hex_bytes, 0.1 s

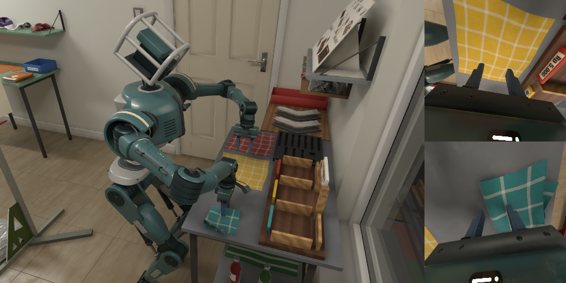R 69 850 861, -1 100 -5, -30 -5 -95, 48. L 166 754 1157, -5 99 -15, 96 1 -29, 48. Base. Camera 1629, 1 52 85, 100 -2 0

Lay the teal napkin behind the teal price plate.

8017FE80D8008008009058008008008008008008FF800800800
